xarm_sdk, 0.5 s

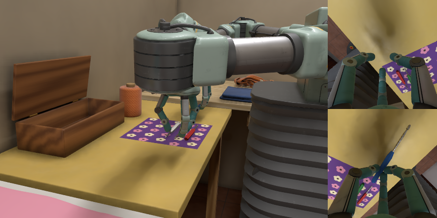R 415 -213 51, 0 0 -100, -100 -3 0, 9, tips 0 -16 147, 8 8 144, -7 8 144. L 391 152 75, 0 0 -100, 100 -1 0, 40, tips 0 28 146, 24 -14 146, -24 -14 146. Base. Camera 193 874 316, 31 -92 -25, -95 -32 3
right.set_servo_cartesian([414.8, -213.0, 50.6, -179.9, 0.0, -88.1])
right.set_gripper_position(53)
right.move_thumb(0.0, -15.5, 146.7)
right.move_index(8.4, 7.5, 143.7)
right.move_middle(-7.2, 7.8, 143.9)
left.set_servo_cartesian([390.8, 152.3, 74.8, 179.8, 0.1, 89.7])
left.set_gripper_position(242)
left.move_thumb(0.0, 28.5, 146.3)
left.move_index(24.0, -14.4, 146.4)
left.move_middle(-24.5, -13.9, 146.3)
base.move(0.0, 0.0, 0.0)

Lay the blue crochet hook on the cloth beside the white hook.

right.set_servo_cartesian([462.4, -72.8, 61.8, -180.1, -0.1, -89.5])
right.set_gripper_position(0)
right.move_thumb(0.0, -3.6, 141.1)
right.move_index(1.0, 1.0, 138.3)
right.move_middle(-0.1, 0.3, 139.2)
left.set_servo_cartesian([390.4, 158.0, 74.9, 180.1, -0.1, 89.7])
left.move_thumb(0.0, 28.3, 146.3)
left.move_index(23.8, -14.4, 146.4)
left.move_middle(-25.1, -14.6, 146.5)
base.move(0.1, 0.1, 0.0)
